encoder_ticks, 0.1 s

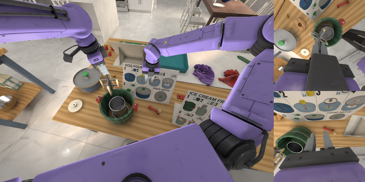R joints 144 36 33 113 105 72 46, 460 -199 282, 0 0 -100, -34 -94 0, 28. L joints 158 2 31 94 13 -75 -29, 477 44 409, 2 -12 -99, -99 -15 0, 9. Torso joints 817. Base. Head -16 58. Camera 117 -19 739, 52 -15 -84, -28 -96 0
3681,2456,2426,3334,3247,2872,2574,28,3847,2074,2403,3120,2192,1194,1720,9,817,0,0,2048,1866,2702

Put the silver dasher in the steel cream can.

3680,2455,2427,3333,3247,2872,2574,28,3882,2123,2448,3256,2147,1259,1624,1,817,0,0,2048,1866,2702
